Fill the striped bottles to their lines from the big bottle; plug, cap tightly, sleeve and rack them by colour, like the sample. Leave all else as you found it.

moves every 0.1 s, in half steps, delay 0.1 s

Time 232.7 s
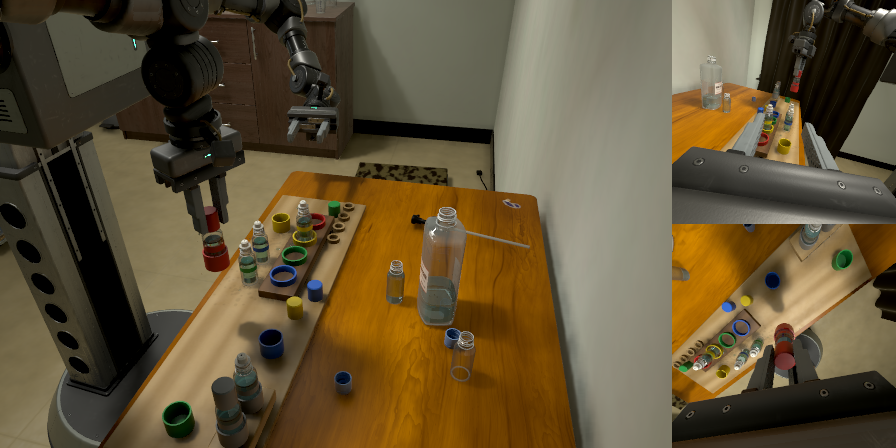C533 R453597402499600500435499424025e421507352 L480607497485500401401500515052e464563610

R553496602499486498500e570486589
R552498604499486498500
R552500604502484499500
R553500602502484499500
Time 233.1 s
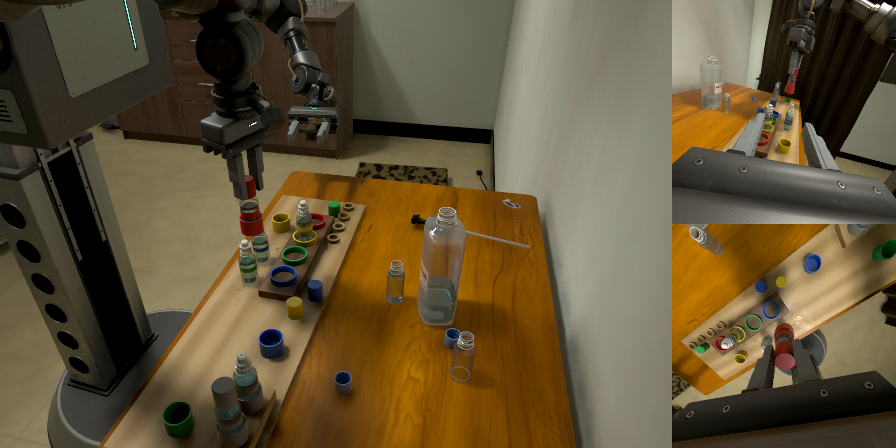C533 R464595423500600500442500418025e436504370 L480607497485500401401500515052e464563610

R553500602500486500500
R553500602500486500500
R551500602500486500500e536502606
R551500602501486497500e528500609
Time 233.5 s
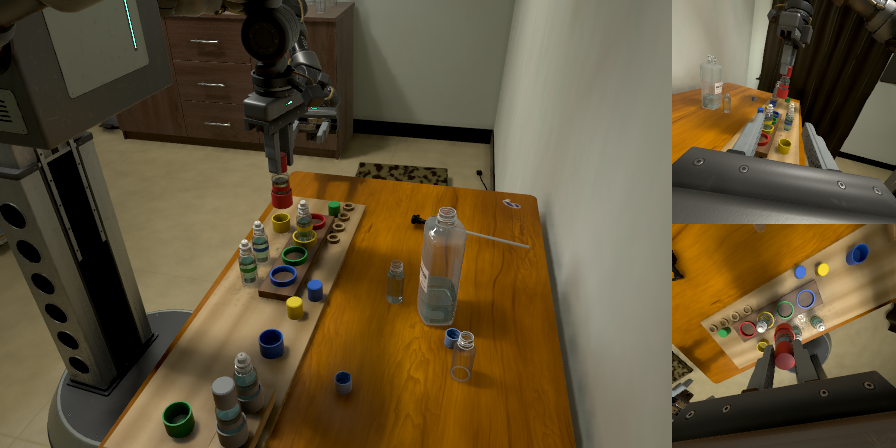C533 R475596443499600500451500413025e446506390 L480607497485500401401500515052e464563610

R550504599501486497500
R544522582501486497500
R533544560500486500500
R519570533500486500500
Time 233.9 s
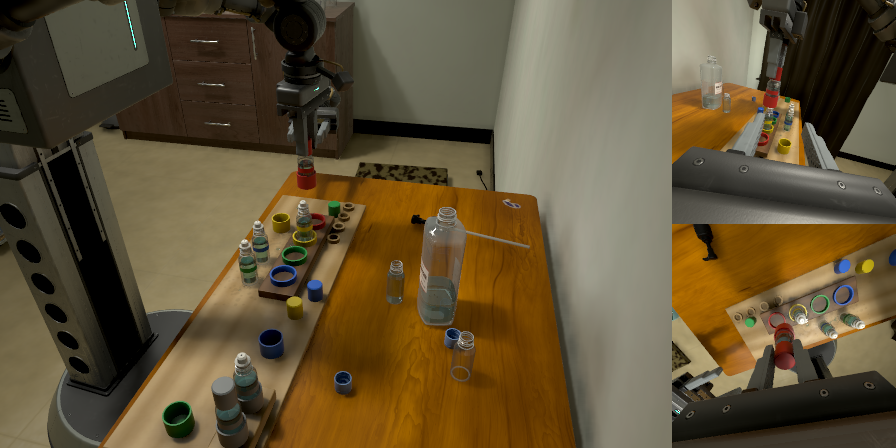C533 R484598462500600500460500408025e451507411 L480607497485500401401500515052e464563610

R508584514502486499500
R501574502501490497500
R499550498499494498500
R497524499
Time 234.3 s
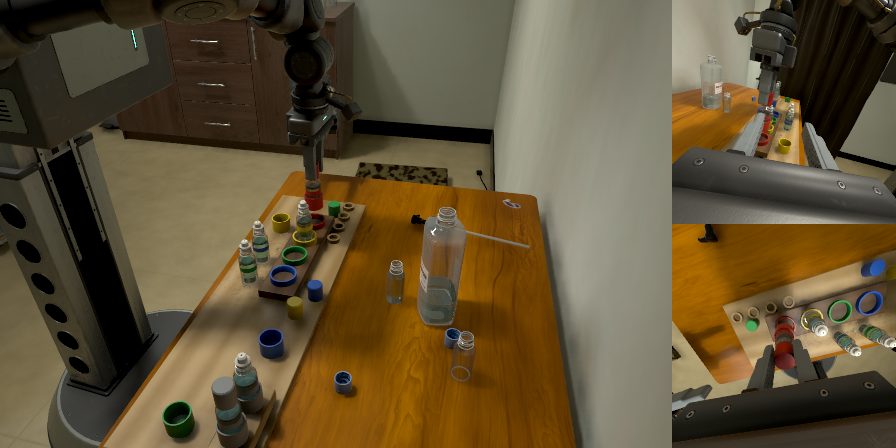C533 R486612465500600501467500405025e454518418 L480607497485500401401500515052e464563610

hold
hold
hold
hold
